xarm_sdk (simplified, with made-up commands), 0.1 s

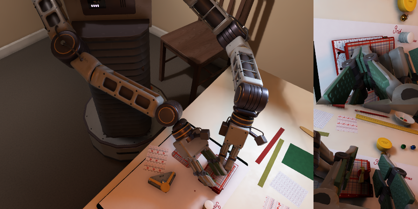R 730 324 61, 68 53 -50, 61 -79 0, 40. L 686 375 47, 43 -24 -87, 77 -41 49, 0. Camera 1013 133 738, -65 4 -76, 7 100 0
right.set_servo_cartesian([729.6, 323.6, 60.5, 180.0, -59.8, 37.7])
right.set_gripper_position(301)
left.set_servo_cartesian([685.7, 374.9, 47.4, 150.5, 0.3, 61.7])
left.set_gripper_position(0)

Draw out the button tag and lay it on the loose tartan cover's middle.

right.set_servo_cartesian([730.0, 323.2, 59.9, 179.7, -59.7, 37.9])
left.set_servo_cartesian([685.5, 375.7, 44.5, 150.9, 0.3, 61.7])
left.set_gripper_position(2)
